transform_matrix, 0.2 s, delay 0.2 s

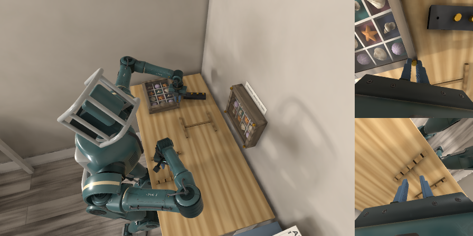R 271 -20 122, 2 -1 -100, -95 31 -2, 31. L 360 488 76, 0 1 -100, 95 -30 0, 13. Base. Camera 284 -539 1180, 4 62 -78, 100 -7 0
right matrix: -0.313 -0.950 0.021 0.271 -0.950 0.313 -0.006 -0.020 0.000 -0.021 -1.000 0.122; gripper: 0.031
left matrix: 0.305 0.952 0.004 0.360 0.952 -0.305 0.009 0.488 0.010 0.001 -1.000 0.076; gripper: 0.013
base: 0.000 0.000 0.000

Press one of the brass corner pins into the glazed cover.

right matrix: -0.313 -0.950 0.019 0.272 -0.950 0.313 -0.007 -0.020 0.001 -0.021 -1.000 0.122
left matrix: 0.306 0.952 0.000 0.360 0.952 -0.306 0.006 0.488 0.006 -0.002 -1.000 0.063; gripper: 0.000
